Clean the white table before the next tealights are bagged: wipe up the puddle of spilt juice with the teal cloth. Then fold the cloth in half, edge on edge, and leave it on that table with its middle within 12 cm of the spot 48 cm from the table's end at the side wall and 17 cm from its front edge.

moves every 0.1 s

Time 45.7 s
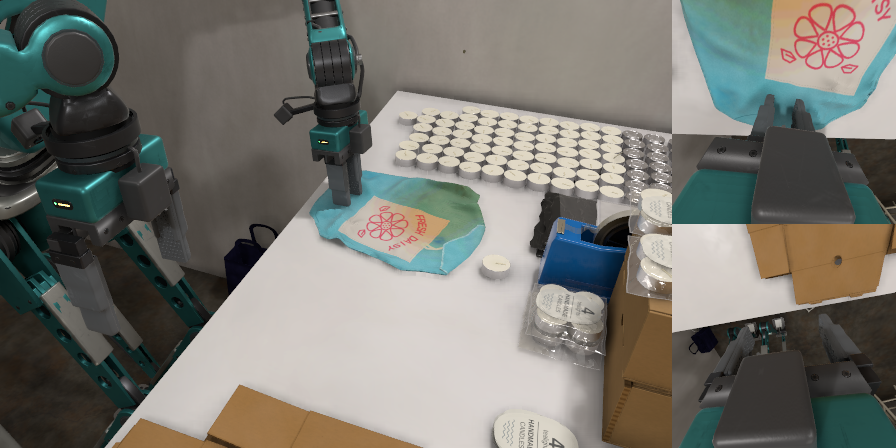C535 R460591351508600496463500407094e389546322 L508632453512599493450500413028e488554525

hold
hold
hold
hold
hold
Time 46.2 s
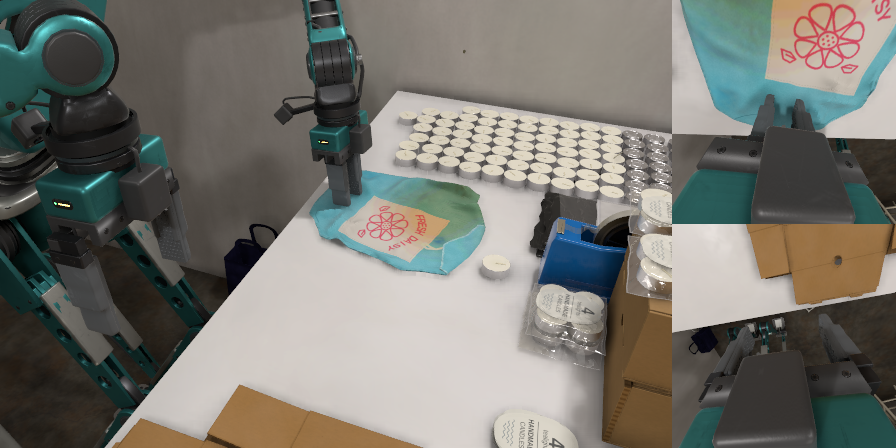C535 R460591351508600496463500407094e389546322 L508632453512599493450500413028e488554525

hold
L499491501
L500479500
L503468494
L504465486500499500500e504484492
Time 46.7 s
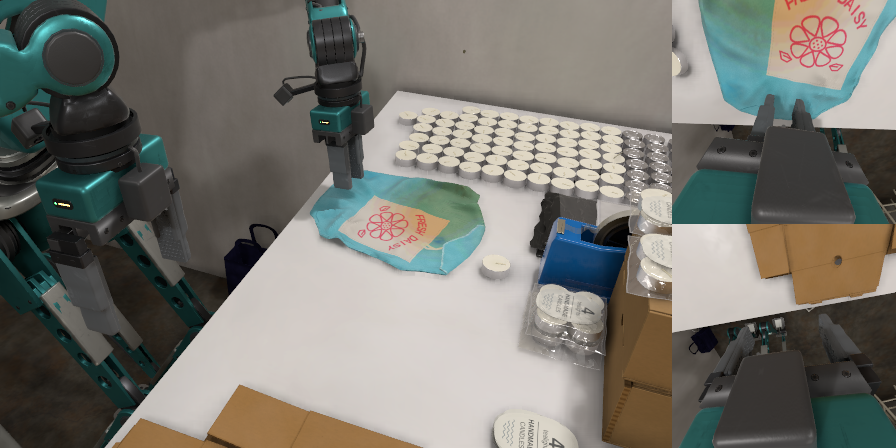C535 R460591351508600496463500407094e389546322 L509622451512599493450500413028e488551526

L508474471500497500500e509486473
L513486459500495500497e511494458
Re500497500 L515494453500495500500
L515495452500495500500
L515497453500495500496
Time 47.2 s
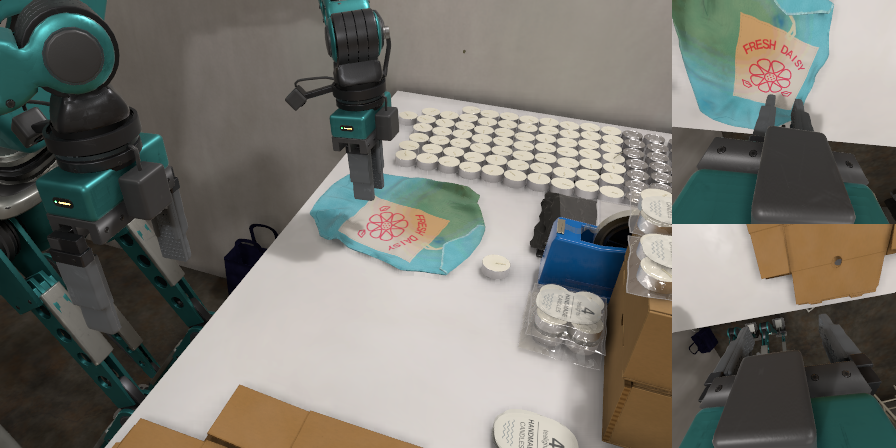C535 R460591351508600496463500407094e389545322 L516615428512599495458500409023e493547504

L514500454499495499500
L512509462499496499500
L509519474
L505522487500499499500
L502520496
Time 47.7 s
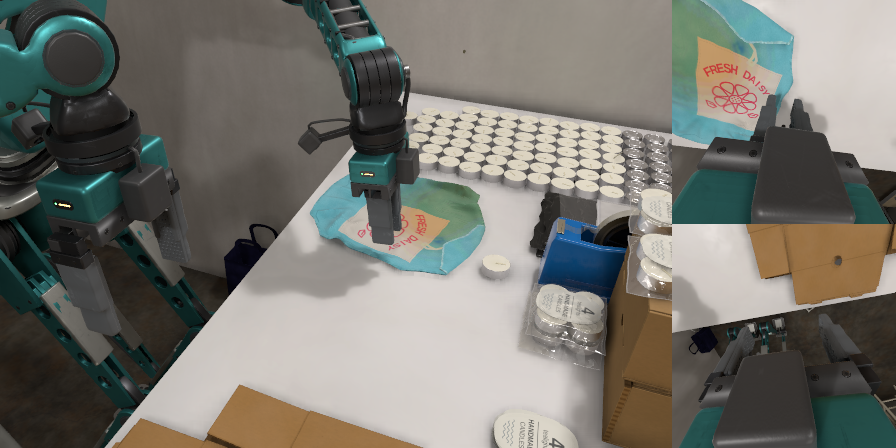C535 R460591351508600496463500407094e389545322 L521622413513599495463500407023e491552485

L500512500
hold
hold
hold
L501505501
